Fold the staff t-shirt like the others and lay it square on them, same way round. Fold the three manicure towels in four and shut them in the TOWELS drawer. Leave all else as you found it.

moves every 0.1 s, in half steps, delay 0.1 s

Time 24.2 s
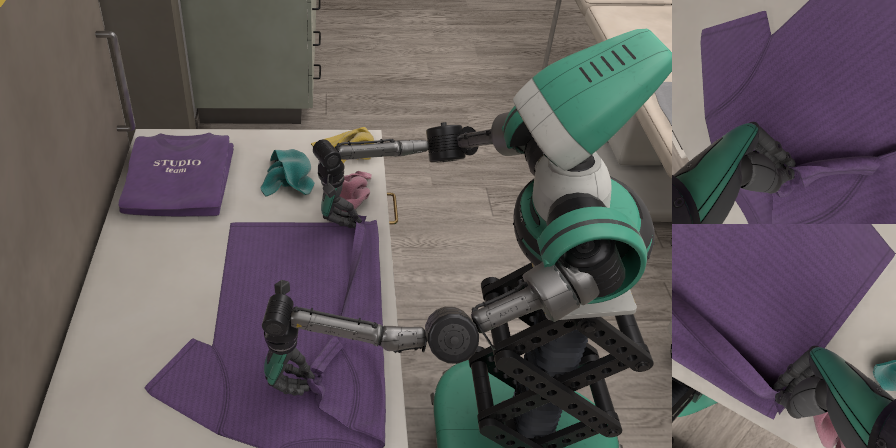C542 R514827616574567500433574500000t513540624i521551626m501551625r487547621l472549609e573787646 L485826492565576500576435499000t515462625i522450626m504451626r488454622l472451609e555776478

hold
hold
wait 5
R500498500500500498500
L498500500
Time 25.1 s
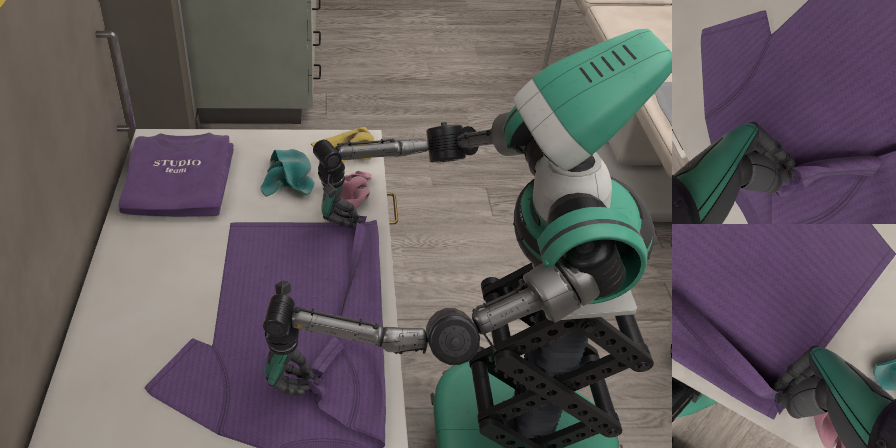C542 R515827616574567500433574501000t513540624i521551626m501551625r487547621l472549609e573787646 L485826492564577500577436499000t515462625i522450626m504451626r488453622l472451609e555777478

R494500500 L494502500499500502500
R490502501e492490500 L490502501
R488502501e490486502 L490502501499500502500
R488502501e492488500 L487502499501500504500
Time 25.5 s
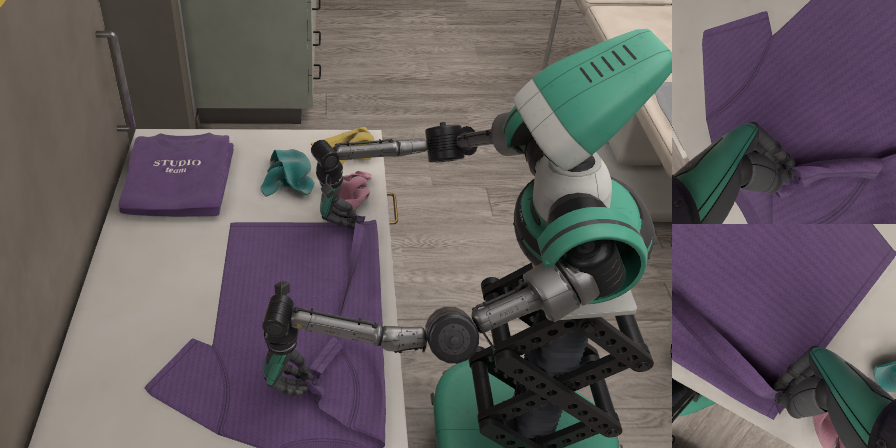C542 R514827616575567500433575500000t513540624i521551626m501551625r487547621l472549609e571786645 L484826492564577499577436500000t515462625i522450626m504451626r488453622l472451609e555776479

R488502501e491492496 L487504499501500504500
R490502501 L490504501499500504500
hold
hold
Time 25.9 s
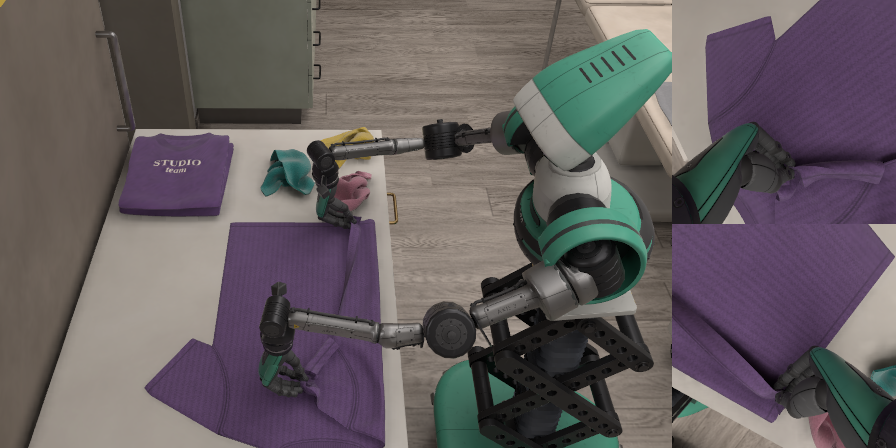C542 R511828616575566499434575500000t513540624i521551626m501551625r487547621l472549609e569784645 L481827492562579499579438500000t515462625i522450626m504451626r488453622l472451609e554775480

R500498500
hold
Rt508539478m504489494 Lt506457476i496524487r500499500
Rt506529486i499485493m503494496r500505501l499505500 Lt504468484i497515492m501506495r499495500l499495500
Rt503506496i500505500m501506499r499515501l499511501 Lt502492495i499498498m500492499r500490500l499488501
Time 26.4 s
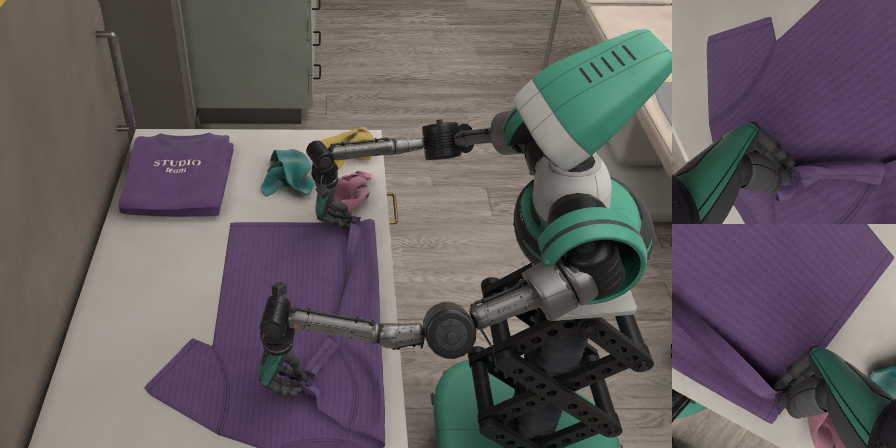C542 R511827616575567499433575500000t513540624i521551626m503552625r487547621l472549609e569784645 L481828492561579499579439500000t514462625i522450626m504451626r488453622l472451609e554775480

Rt501489500i498512499m499513499r499517500l499517501 Lt501509499i499486500m500485500r499482500l500482500
Rt500485501i495516500m500513500r501511500l500512500 Lt500514500i499482501m500486500r500485500l501487500
Rt500482502i497514499m500511501r501508500l500509499 Lt500517501i498485499m500487500r500489500l501494499
Rt500493501i499506500m500504501l501505499 Lt500507501i499495500m500495500l500496499
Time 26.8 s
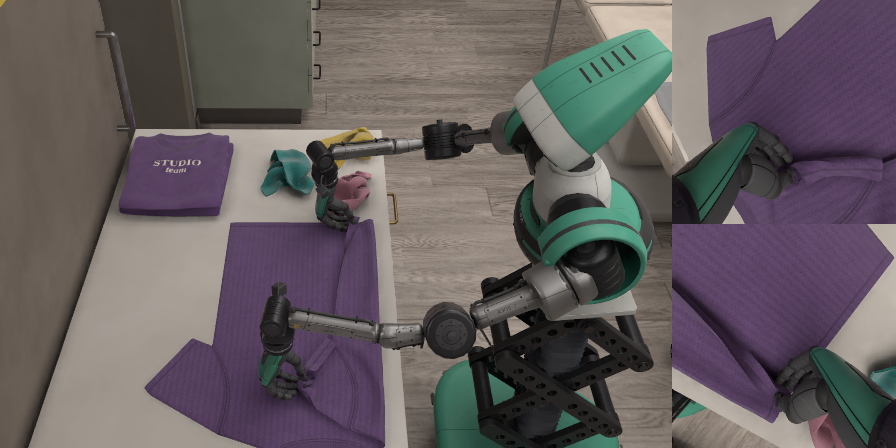C542 R511827616575567499433575500014t515533624i522562625m504563625r487563622l471564610e569784645 L481828492561579499579439500014t515467623i521437626m504438625r487437622l472435610e554775480

Rt500499500m500503501
Ri500498500m500503501 Lt500498500i501502500l500497500
hold
Rm500504501 Lt500499500
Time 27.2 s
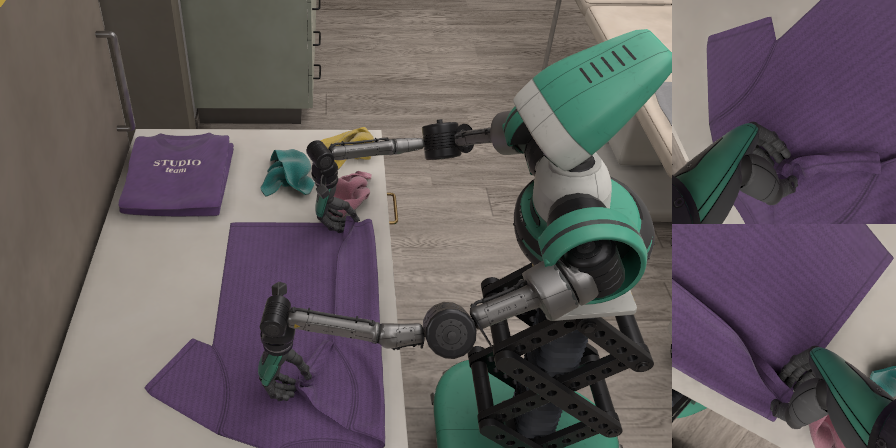C542 R511827616575567500433575500025t515527624i521567625m504565625r488567622l472569609e569784645 L481828492561579499579439500026t515474624i521433625m504433625r487432622l472431609e554775480

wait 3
R500500500499500504500m500504501 L500500500501500504500
R500500500499500513500 L504500499501500510500
R502500500499500519500m500504501 L508500498500500516500
R504500501500502523500m500504501 L510500498500500523500
